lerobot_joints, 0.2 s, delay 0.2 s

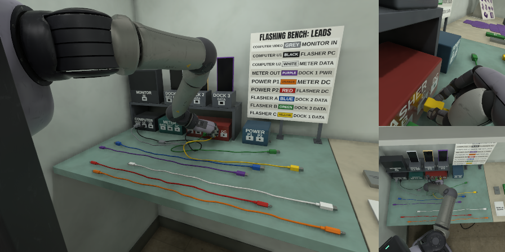R joints 87 57 48 83 43 79 8, 480 -483 34, 50 -42 -76, -57 -82 7, 1, tips 10 31 103, 13 51 105, 5 38 53, -8 36 47. Torso joints 810. Base. Camera -330 -268 362, 94 -13 -33, -16 -99 -5
{"j1.pos": 87.0, "j2.pos": 57.5, "j3.pos": 47.8, "j4.pos": 82.5, "j5.pos": 42.6, "j6.pos": 78.8, "j7.pos": 8.1, "grip.pos": 1, "thumb_x.pos": 10.3, "thumb_y.pos": 30.6, "thumb_z.pos": 102.7, "index_x.pos": 13.1, "index_y.pos": 51.0, "index_z.pos": 104.9, "middle_x.pos": 5.4, "middle_y.pos": 37.6, "middle_z.pos": 52.8, "ring_x.pos": -8.2, "ring_y.pos": 36.2, "ring_z.pos": 47.0, "t1.pos": 809.9, "forward.pos": 0.0, "left.pos": 0.0, "turn_left.pos": 0.0}

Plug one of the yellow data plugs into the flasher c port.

{"j1.pos": 86.4, "j2.pos": 56.2, "j3.pos": 48.1, "j4.pos": 80.0, "j5.pos": 43.0, "j6.pos": 77.5, "j7.pos": 7.3, "grip.pos": 0, "thumb_x.pos": 21.7, "thumb_y.pos": 65.4, "thumb_z.pos": 80.8, "index_x.pos": 21.9, "index_y.pos": 12.9, "index_z.pos": 79.0, "middle_x.pos": 5.3, "middle_y.pos": 37.7, "middle_z.pos": 52.8, "ring_x.pos": -8.2, "ring_y.pos": 35.5, "ring_z.pos": 47.6, "t1.pos": 809.8, "forward.pos": 0.1, "left.pos": -0.1, "turn_left.pos": 0.0}
